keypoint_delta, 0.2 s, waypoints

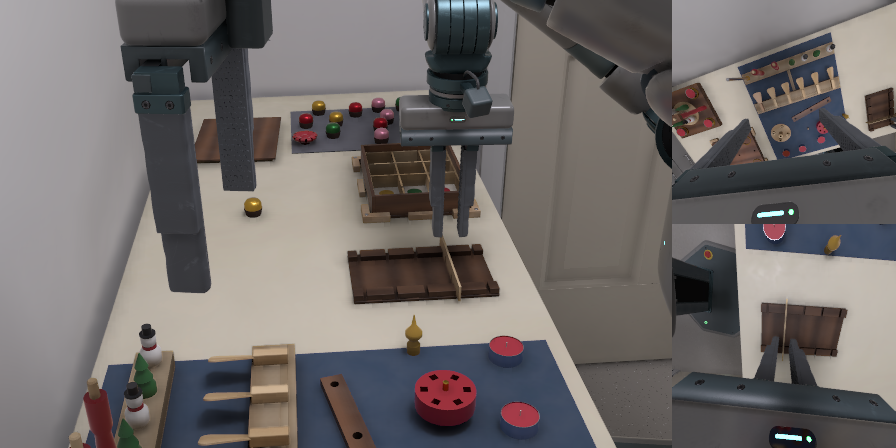R 131 498 904, 0 100 1, -100 0 2, 20. L -88 261 491, 0 100 0, 12 0 99, 128. Base. Camera 563, -1 48 88, 100 3 0

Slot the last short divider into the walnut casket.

R501514488500500501500500495 L500500501500500499500500499 B500500500
